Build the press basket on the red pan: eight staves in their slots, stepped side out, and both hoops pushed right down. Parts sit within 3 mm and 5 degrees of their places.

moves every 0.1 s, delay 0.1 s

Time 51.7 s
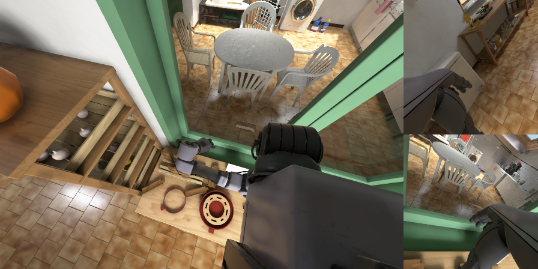C561 R497687327499600502570500571096t515488623i526605624m505606625r484606622l460602603e551652270 L365688163498600500569501572096t515512623i526395624m505394625r484394622l460398603e465639175 E427562

hold
Lm500502500
Lm500519499r501511501l500502501
Lm500544485r504542494l505524507
Lm500555462r505563467l511553495
Li500501500m500542456r504551447l512561467
Lm500518468r501523457l507539453
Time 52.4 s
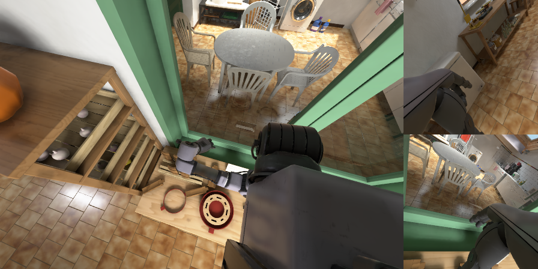C561 R497687327499600502570500571096t515488623i526605624m505606625r484606622l460602603e551652270 L365688163498600500569501572076t515512623i526395624m505447600r489449603l469439606e465639175 E427562

Lr500504479l502511465
Li500499500m500501494r500501493l499498485
Lm500500496r500500495l500499494
Rm500498500
Rm500481499r501490501l500498501 Lr500499498
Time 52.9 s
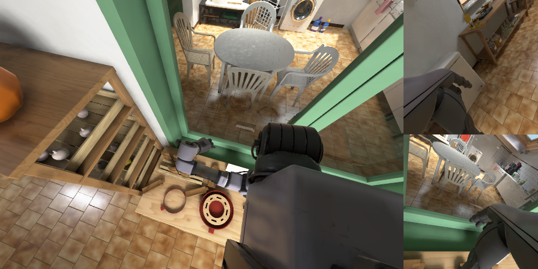C561 R497687327499600502570500571096t515488623i526605624m505606625r484606622l460602603e551652270 L365688163498600500569501572072t515512623i526395624m505456575r489461567l473462561e465639175 E427562

Rm500456485r504458494l505476507
Rm500445462r505437467l511447495
Ri500499500m500458456r504449447l512439467
Rm500482468r501477457l507461453
Rr500496479l502489465
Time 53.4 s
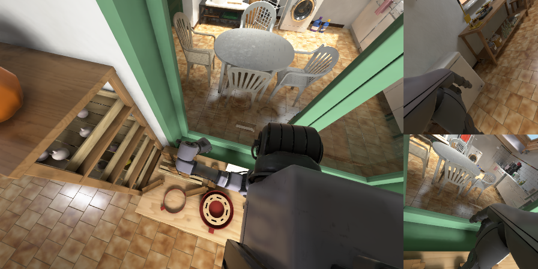C561 R497687327499600502570500571072t515488623i526604625m505545585r489540581l473540587e551652270 L365688163498600500569501572072t515512623i526395625m505456575r489460566l473463560e465639175 E427562

Ri500501500m500499494r500499493l499502485
Ri500499501m500500496r500500495l500501494 Li500501500
R500500500500498500500t500503501i499492501 L501501500t500497501i500504501
R499500500499495501500t500507501i499488501 L504503500499501500500t500493501i499507501
R499498499498489502500t500510501i499488500r500500499 L510508501498504499500t500490501i499509501
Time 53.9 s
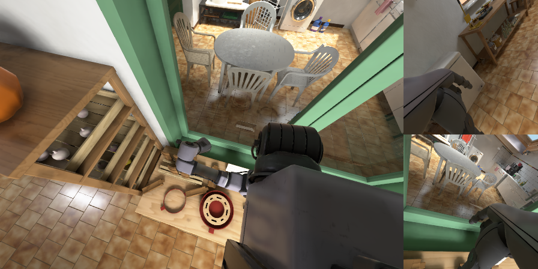C561 R497687327498600501569500573067t515489623i525599626m505544575r489540567l473537560e551652270 L366688163498600500570501572069t515511623i526398625m505456575r489460566l473463560e465640175 E427562

R499495498498481503500t500511501i499490500 L518513503498507498500t500489500i499510500
R498493495498474504500t500511500i499490500 L524518503497508498500t500490500i499510500
R497491492498469504500t500511500i499489500 L527521503496509498500t500489500i499510500
R497489491500467505500t500511500i499489500 L529522504496510498500t500489500i499510500
R498488490501467505500t500511500i500494500 L529522504496510498500t500489500i499511500
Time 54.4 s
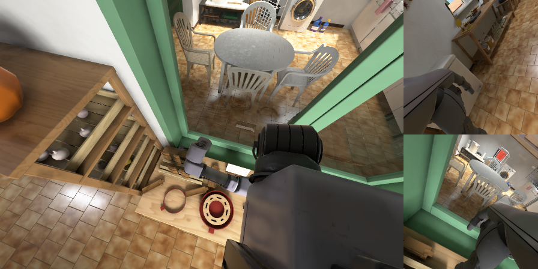C561 R495684324493600495530507595041t515506625i524581626m505544575r489540566l473537560e560650265 L377697164501600494579503561044t515494624i524414626m505456575r489460566l473463560e476645174 E427562

R498488490503468505500t500510500i500495500 L529522504496509499500t500489500i499511500
R497488490505467506500t500499500i500498500 L529523505496510499500t500490500i499511500
R499488490507467506500t501509499i499486498m500500498r500500498l500501498 L530523504496510498500t500492500i500505500
R499488489508468506500t500498500i500498500m500499500r500501500l500501500 L530523504496510499500t500503500i500502500
R499488489510469507500t500503500 L529522504496510499500t500492498i499513497m500500498r500500498l500500499
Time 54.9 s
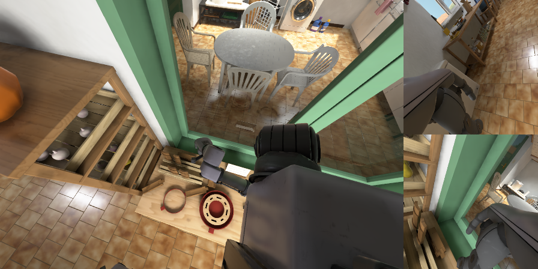C561 R494677319486599498468498595025t516517624i522569625m505544574r489540565l473538559e576643256 L393709166502599486589504545022t515479624i523428626m505456575r489460566l473463560e493651173 E427562

R499487489512470508500t499504500i500501500m500500501r500500501l500500501 L530523504496509499500t500501500i500502500m500500499r500500499l500499500
R500487488514470508500t499503500i500502500 L530523505496509500500t500499500i500501500r500500501
R500487488516472509500t500502500 L529522504495510500500t500501501i501494501m500500501r500500501
R501488489517475510500 L527521504496510499500
R502490490516478510500 L525520504497508500500l500501500
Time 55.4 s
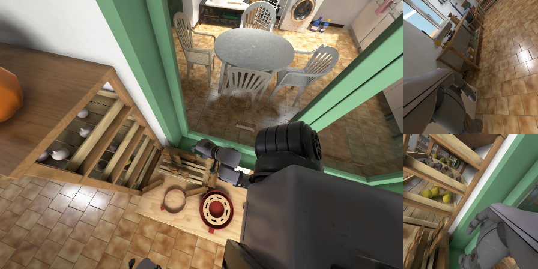C561 R493669313470595512426469560024t515520624i523573625m505544575r489540566l473538560e594632254 L409721168500597477596507527021t515479624i522431625m505456574r489460566l473462560e508653173 E427562

R502492492512484508500 L519515503497506500500t500499500
R501496495507490505500 L512509502498504500500
R499498498504495503500 L504503500
hold
hold
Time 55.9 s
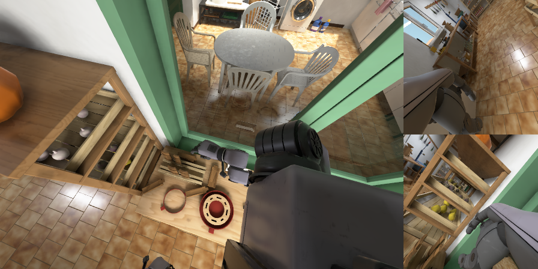C561 R493666311457588520420453536024t515520624i523573625m505544575r489540566l473538560e605624259 L417727169498596473598507519020t515478624i523430625m505456574r489460566l473463560e516653173 E427562

hold
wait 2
B500500497
B500500491
B499501482
B498501472
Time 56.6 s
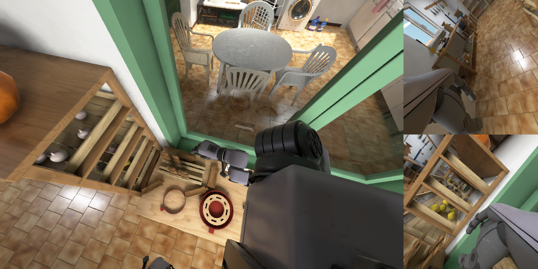C561 R494666311457588520420453537024t515520624i523573625m505544575r489540566l473538560e605623259 L416727170498596473598507518020t515478624i523430625m505456574r489460566l473463560e516653173 E427562

B498501463
B498501455
B498502448
B498502441
B497503435
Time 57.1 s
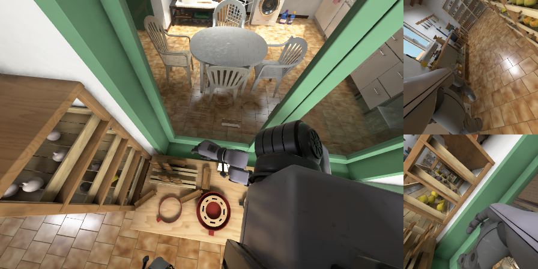C562 R495664311458588521421453540024t515520624i523573625m505544575r489540566l473538560e604621257 L413725172497596473599507515020t515478624i523430625m505456574r489460566l473463560e513651172 E427562

B497503430
B497503427
B497502422
B496502420
B496503418
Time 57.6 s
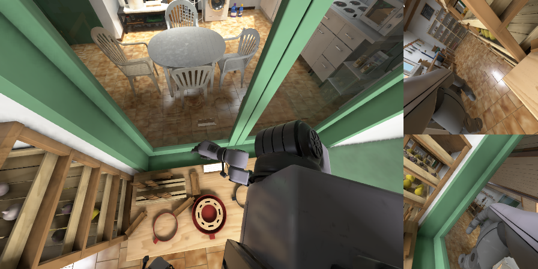C562 R499667312457588521421453539024t515520624i523573625m505544575r489540566l473538560e608625259 L418728172497596473598507516020t515478624i523430625m505456574r489460566l473463560e519654172 E427562

B496503419
B497503422
B497503424
B497503427
B497502431
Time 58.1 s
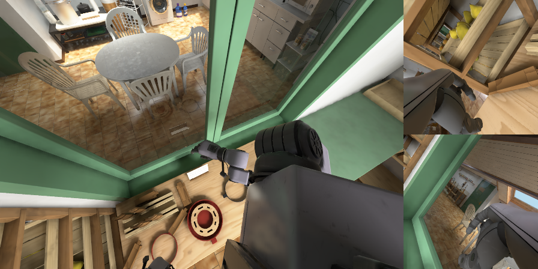C562 R500667312458588521421453539024t515520624i523573625m505544575r489540566l473538560e610625258 L419728173497596473599507516020t515478624i523430625m505456574r489460566l473463560e520654172 E427562

B497502436
B497502444
B498502450
B498502458
B499501465
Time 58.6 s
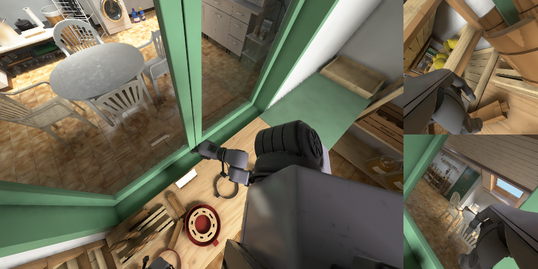C562 R496669312458588521421453539024t515520624i523573625m505544575r489540566l473538560e605626258 L414729173497596473599507516020t515478624i523430625m505456574r489460566l473463560e514655173 E427562

B499501474
B499500483
B499500492
hold
L500500500
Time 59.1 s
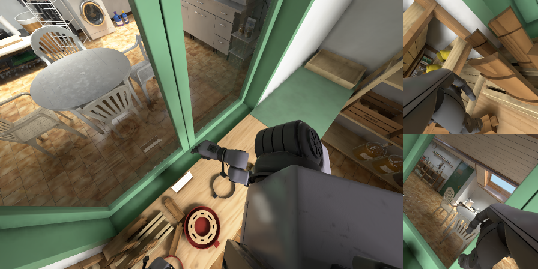C562 R495667311457588520420453537024t515520624i523573625m505544575r489540566l473538560e606624258 L417727170498596473598507518020t515478624i523430625m505456574r489460566l473463560e517653173 E427562

hold
hold
E503500
E517501
E540502
E567504
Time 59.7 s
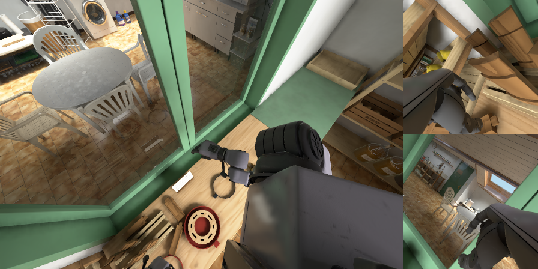C562 R495667311457588520420453538024t515520624i523573625m505544575r489540566l473538560e607624257 L417727171497596473598507517020t515478624i523430625m505456574r489460566l473463560e516653172 E428562

E595505
E619506
E640507
E657508
E667509
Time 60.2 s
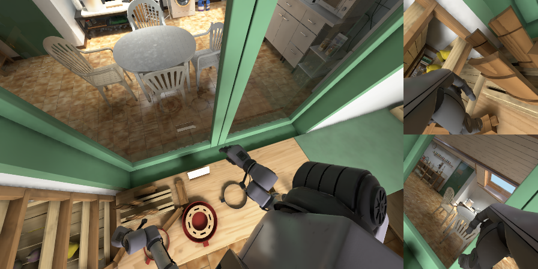C563 R523668305470588537444453568024t515520624i523573625m505544575r489540566l473538560e600626209 L391729212486596477596507473020t515478624i523430625m505456574r489460566l473463560e482655171 E458563

E671509
E669509
E660509
E647508
E629507
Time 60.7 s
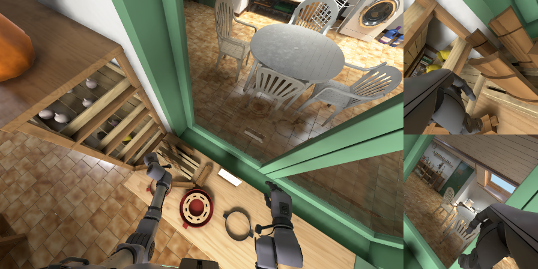C566 R575667256511588546520453586024t515520624i523573625m505544575r489540566l473538560e547625136 L421728303474596497538507408020t515478624i523430625m505456574r489460566l473463560e444654206 E510566

E605506
E576504
E546502
hold
hold
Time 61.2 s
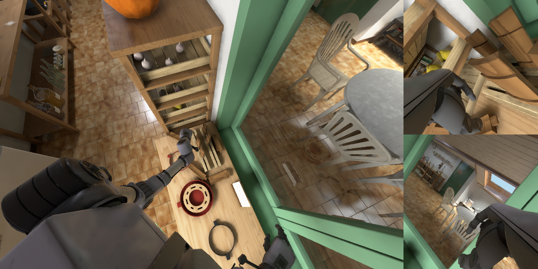C568 R571668207535588532565453559024t515520624i523573625m505544575r489540566l473538560e478625125 L471728333476596512478507403020t515478624i523430625m505456574r489460566l473463560e435654241 E541568

hold
hold
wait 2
L499503500
L498506500
L497512500500499500500
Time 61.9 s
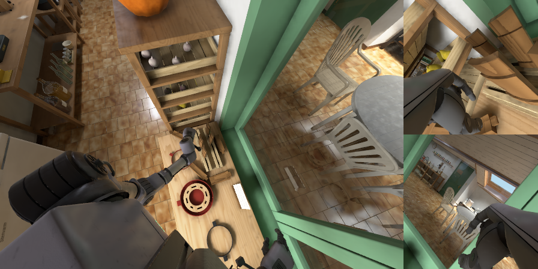C568 R569668203537588530568453556024t515520624i523573625m505544575r489540566l473538560e473625126 L476729335477596514474507404020t515478624i523430625m505456574r489460566l473463560e435654244 E543568

L497516500
L497515500
L498510500
L499505500
hold
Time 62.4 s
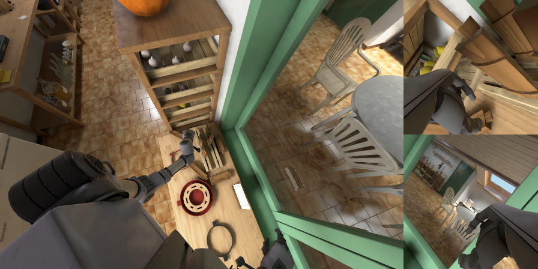C568 R569668203537588530568453556024t515520624i523573625m505544575r489540566l473538560e473625126 L475735335477596513474507404020t515478624i523430625m505456574r489460566l473463560e436655247 E543568

hold
L500502501
L499505501
L498511501499499500500
L497518501t500498500i500501500
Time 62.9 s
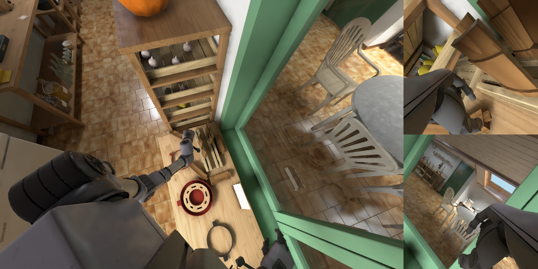C568 R569668203537588530568453556024t515520624i523573625m505544575r489540566l473538560e473625126 L474738335477596513475507404020t515478624i523430625m505456574r489460566l473463560e436655248 E543568

L497520501499500500500
L498518501t500490498i499509498m500500499r500500499l500499499
L498515501t500499500i500501500m500501500r500501500l500499500
L499514501t500498500i500502500r500501500
L499511501t501490498i499510498m500500498r500500498l500500499
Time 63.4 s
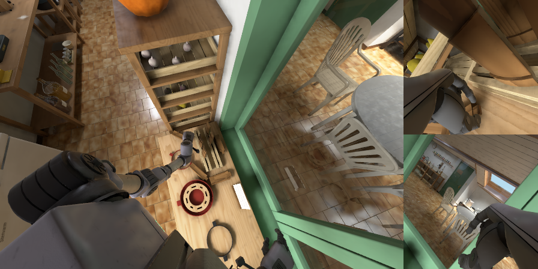C568 R569668203537588530568453556024t515520624i523573625m505544575r489540566l473538560e473625126 L473747335477597512475506403012t515473624i522434625m505457574r489460566l473462559e438654254 E543568

L499508500499500500500t500501500i500499500m500499500r500499500l500501500
L500505500i500497501
Lt499506501i500494501l500500501
L500501500m500500501
hold
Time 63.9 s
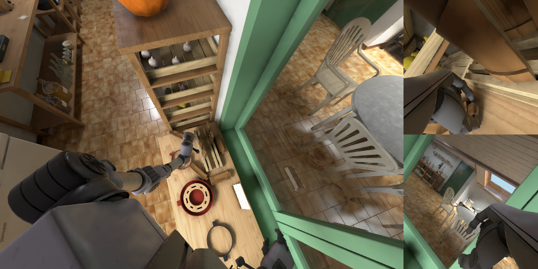C568 R569668203537588530568453556024t515520624i523573625m505544575r489540566l473538560e473625126 L473750336477597511475505403015t515474624i522433625m505456574r489460566l473462560e440654257 E543568

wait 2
L499499500t500497500i500502500
L499498500t500495500i499504500
L499498500
Lt500496500i499504500
Lt500497500i499504500
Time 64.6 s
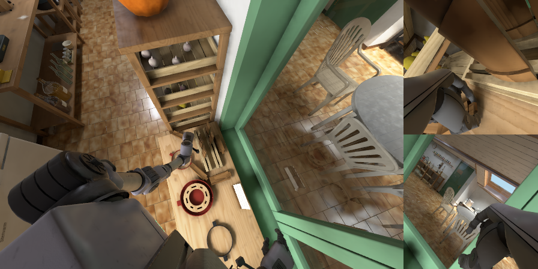C568 R569668203537588530568453556024t515520624i523573625m505544575r489540566l473538560e473625126 L472750336477597511475505403009t515470624i522436625m505456574r489460566l473462560e439654256 E543568

Lt500497500i499504500
Lt500496500i500500501
Lt501497499i500503499m500500499l500500499
Lt501494498i499508497m500500497r500500498l500500498
Lt501491497i499512495r500500497l500500497
L502499499m500500497
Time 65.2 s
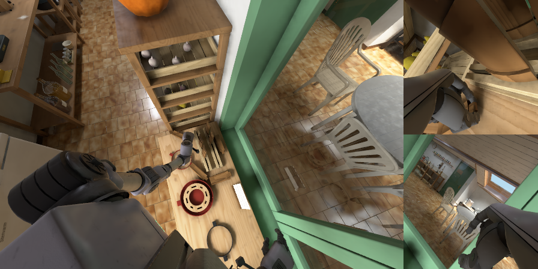C568 R569668203537588530568453556024t515520624i523573625m505544575r489540566l473538560e473625126 L472750336477597511475505403005t515467624i522439626m505456573r489460566l473462559e439654256 E543568

L505497498t501489497i499510497m500500497r500500497l500500498
L508493496t502489497m500500497r500500497l500500498
L509488495m500500497l500500498
L505478498m500500497r500500497l500500498
L499468501501500499500
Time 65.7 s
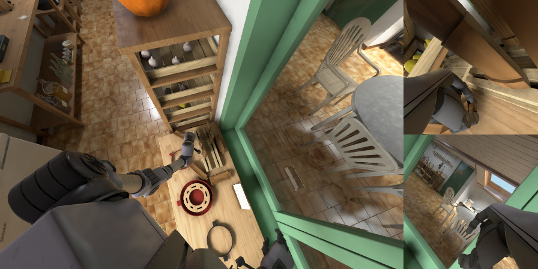C568 R569668203537588530568453556024t515520624i523573625m505544575r489540566l473538560e473625126 L475747334477597511475505403004t514467624i522440625m505456569r489459561l473462555e440654253 E543568

L490461504t503490497m500500497r500499497l500499498
L483459508501500499500
L477458512500500498500m500500497r500499498l500499498
L472460515
L468463517500499499500
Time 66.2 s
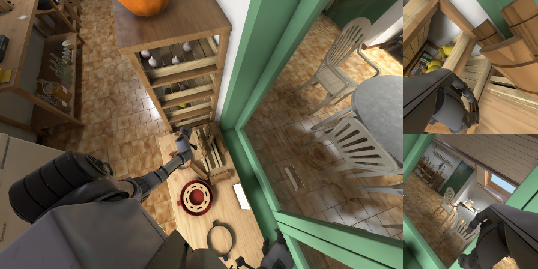C568 R569668203537588530568453556024t515520624i523573625m505544575r489540566l473538560e473625126 L469726337480597512475507403004t514467624i522440625m505456564r488458557l473461553e428654245 E543568

L467465518500498499500m500499499r500499499l500499499
L475468516499494499500
L487473513499488499500
L506481509500480500500
L521489505500472500500
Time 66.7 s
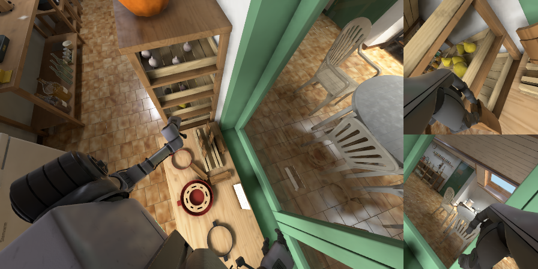C568 R569668203537588530568453556024t515520624i523573625m505544575r489540566l473538560e473625126 L455708345481598509485506401005t514467624i522440625m505455563r488457556l472460551e414652251 E543568

L533495501500467500500
L535500499500466499500
L529505498501472494500
L520508497503478487500
L506512496506487479500
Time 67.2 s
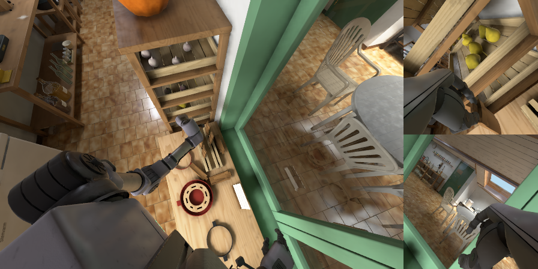C568 R569667203537588530568453556024t515520624i523573625m505544575r489540566l473538560e473625126 L470706346484599499539505408005t514467624i522440625m505455563r488457556l472460551e440654256 E543568

L497515496508494472500
L490515496509499469500
L488513497510500469500
L484512495509501474500
L481509493506501481500
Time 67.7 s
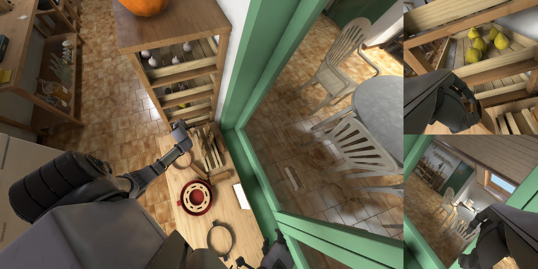C568 R569668203537588530568453556024t515520624i523573625m505544575r489540566l473538560e473625126 L470713345532594513551494414005t514467624i522440625m505455563r488457556l472460551e423654249 E543568

L477507492503501489500
L471506491
L467507490500500501500
L465509489499500504500
L464514488498500507500
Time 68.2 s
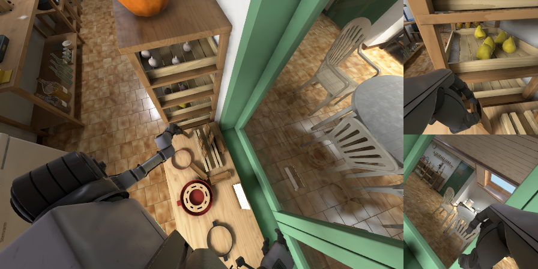C568 R569668203537588530568453556024t515520624i523573625m505544575r489540566l473538560e473625126 L457718340548586517549490413005t514467624i522440625m505455563r488457556l472460551e404648245 E543568

L462518488497500510500
L463523488496500512500
L467527489496500513500
L473530491496500514500
L477532493496500514500
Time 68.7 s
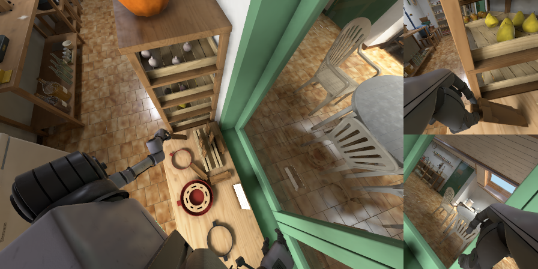C568 R569668203537588530568453556024t515520624i523573625m505544575r489540566l473538560e473625126 L437729334531594512550494414005t514467624i522440625m505455563r488457556l472460551e397645243 E543568

L483530495496499512500
L487530496496499511500
L493526497497500508500
L496521498498500505500t503492498i499508497
L497515499499500503500t501497499i500503499
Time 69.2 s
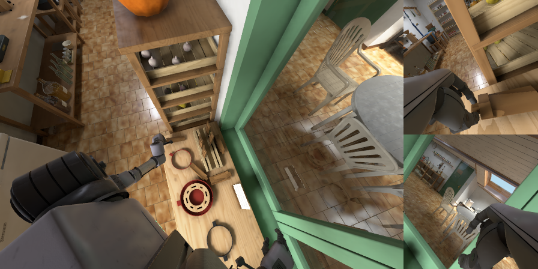C568 R569668203537588530568453556024t515520624i523573625m505544575r489540566l473538560e473625126 L427745330511599505551499414005t514467624i522440625m505455563r488457556l472460551e406649247 E543568

L499510500t500501500i500499500
L500505500500500501500
Lt500501500i500499500
L499500500t500501500i500499500
Lt500503500i500497500
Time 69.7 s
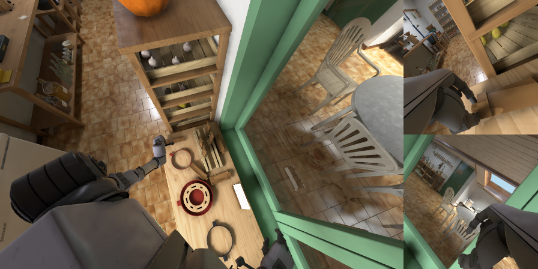C568 R569668203537588530568453556024t515520624i523573625m505544575r489540566l473538560e473625126 L426750330507600504551500414007t514468624i522438626m505455563r488457556l472460551e410651249 E543568

Lt500507500i500494500m500501503r500501503l500501502
Lt501508500i501493500m500501506r500502506l500501504
Lr500503507l500501504
Lm500500506r500501506l500501505
Lm500500506r500500504l500501504
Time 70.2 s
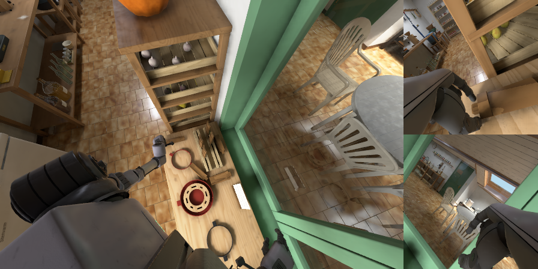C568 R569668203537588530568453556024t515520624i523573625m505544575r489540566l473538560e473625126 L426750330507600504551500414018t515476624i522431626m505456568r489460561l473461555e410650249 E543568

L501498500r500500503l500501503
L501494501m500500503l500500502
L504487502499501502500l500500501
L508480504498501505500t500502500i500498500
L520476508496502510500t500506500i501494500
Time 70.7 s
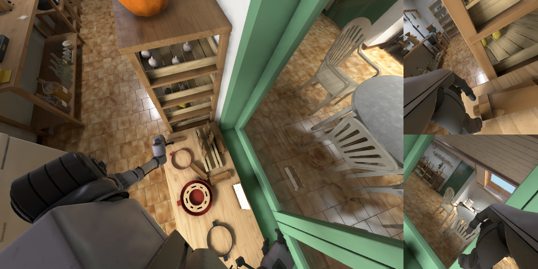C568 R569668203537588530568453556024t515520624i523573625m505544575r489540566l473538560e473625126 L427747331506600504551500414019t515477624i523430626m505456574r489460566l473462559e409650248 E543568

L530474511495504515500t500509500i501491500
L537478512494504517500t500511500i501490500
L535485510494503516500t500509500i501491500
L527492507496503512500
L515496503498502507500
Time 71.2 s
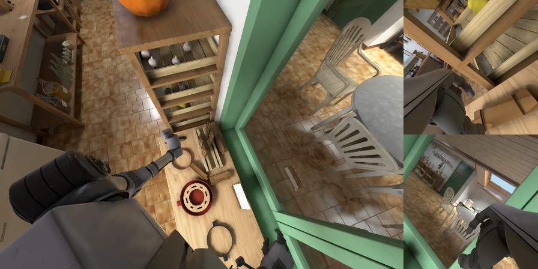C568 R569668203537588530568453556024t515520624i523573625m505544575r489540566l473538560e473625126 L441735335481598495545504411037t515489624i524418626m505456574r489460566l473462559e423654252 E543568

L505499500
hold
hold
L500503501
L500506500
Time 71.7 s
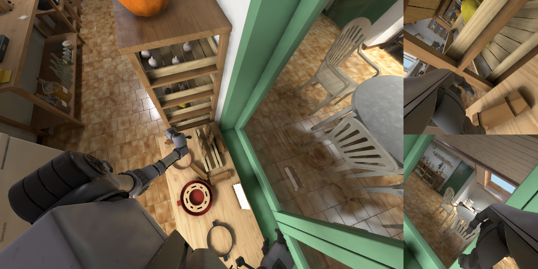C568 R569668203537588530568453556024t515520624i523573625m505544575r489540566l473538560e473625126 L445734336475597493543505410040t515491624i524416626m505456574r489460566l473462559e429654254 E543568

L500512500500501500500
L499518499
L499521499499501500500
L499521499500502500500t500497500i500502500
L500518500i500501500
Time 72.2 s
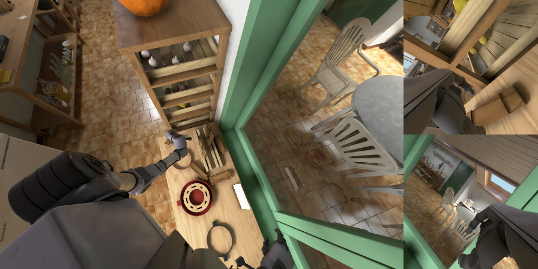C568 R569668203537588530568453556024t515520624i523573625m505544575r489540566l473538560e473625126 L444742336475596493542505409040t515491624i524416626m505456574r489460566l473462559e431654256 E543568

L499515499t500493500i499505500m500500499
L500512500500500499500t500499500i500501500m500500501
L499510499t500498500i500504500m500500501
L499507500t500498500i500505500m500500501
L500504501
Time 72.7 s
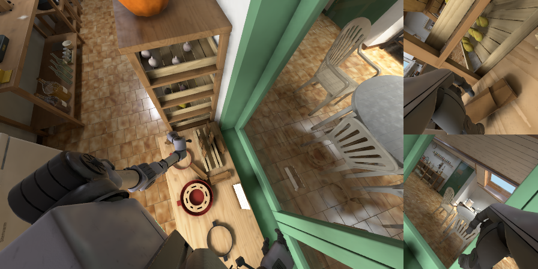C568 R569668203537588530568453556024t515520624i523573625m505544575r489540566l473538560e473625126 L444750336475597494541505409034t515487624i524419626m505456575r489460566l473462559e435654260 E543568

Lt500496500i499505500
Li499505500
Lt501495500
Lt501496500i499506500
Lt501496500i499506500
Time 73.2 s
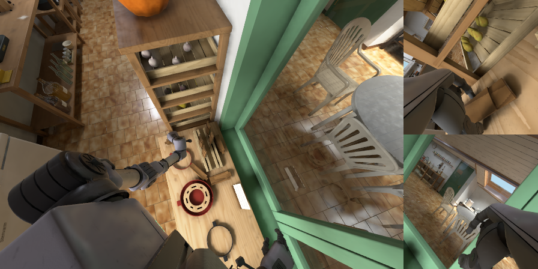C568 R569668203537588530568453556024t515520624i523573625m505544575r489540566l473538560e473625126 L444750336475597494541505409029t514484624i523426626m505456575r489460566l473462559e436654261 E543568

Lt501496500i499506500
Lt501500500i499507499
Lt501496500m500500499
L499501497t501489499i499511497m500500497r500499498l500500498
L499499497t502483497i499516495r500500497
L500493498m500500497l500500497
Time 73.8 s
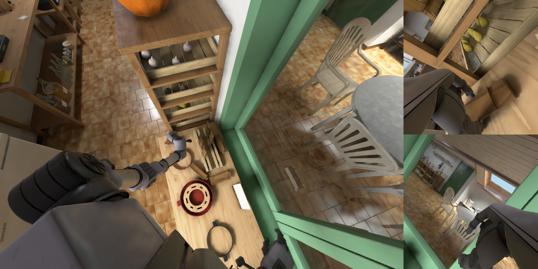C568 R569668203537588530568453556024t515520624i523573625m505544575r489540566l473538560e473625126 L444750336475597494541505409024t514482624i523430626m505456574r489460565l473462559e436654260 E543568

L501485500t502488498i499511497m500500497r500500497
L501477499t502492499i500507499m500500497r500500497l500500498
L501471496499501498500i500508499m500500497l500500498
L503469486499503492500t502490499i499510498m500500497r500500497l500500498
L506470474499505485500t501488498i499512497m500500497l500499498
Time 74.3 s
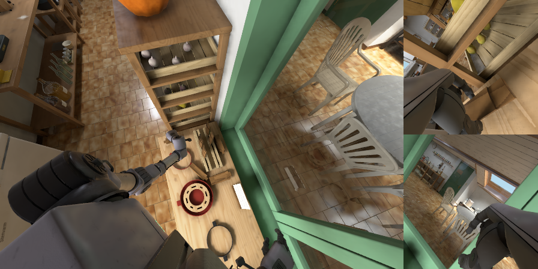C568 R569668203537588530568453556024t515520624i523573625m505544575r489540566l473538560e473625126 L445741335477597494541504409023t514481624i523430626m505456569r489460561l473462555e430654254 E543568

L509476460498508479500t501486498i499514497m500500497r500499497l500499498
L512480451497510475500t502485497i499515496m500500497l500499498
L513486447497510473500t503483497i499516495m500500497r500499498l500499498
L514488446497510472500m500499498r500499499
L514490446497510473500r500499499l500499499
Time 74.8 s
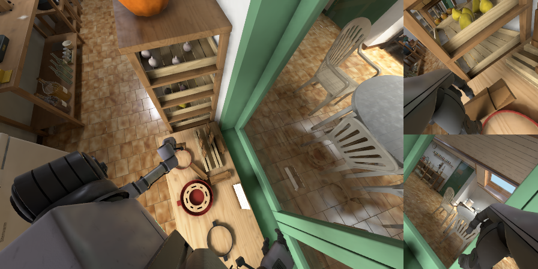C568 R569668203537588530568453556024t515520624i523573625m505544575r489540566l473538560e473625126 L451728313515598491525487404023t513481624i522431626m505456564r488459557l473461552e409648230 E543568

L514492446497510473500r500498499
L514493448497509474500
L512494451497509475500
L511496457498508478500
L508497467498506482500
